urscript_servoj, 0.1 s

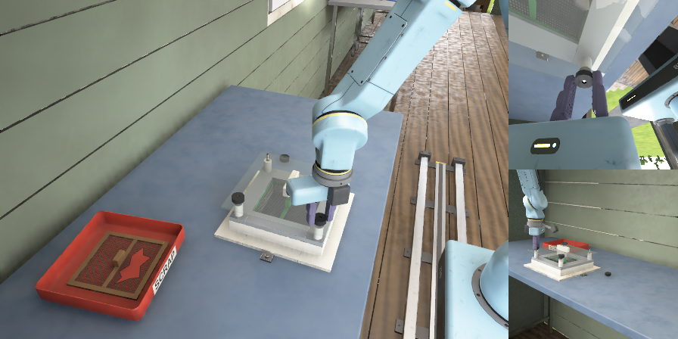R joints 26 24 32 133 -35 34 -109, 415 2 99, 0 0 -100, -80 -60 0, 25. Torso joints 488. Base. Camera 337 546 585, 31 -75 -58, -92 -38 0
servoj([0.4527, 0.4113, 0.5554, 2.3241, -0.6031, 0.5920, -1.9052])
rq_move(165)
set_torso([0.488])
set_base([0.000, 0.000, 0.0000])

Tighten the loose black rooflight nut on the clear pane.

servoj([0.4521, 0.4108, 0.5545, 2.3244, -0.6012, 0.5914, -1.9048])
rq_move(254)
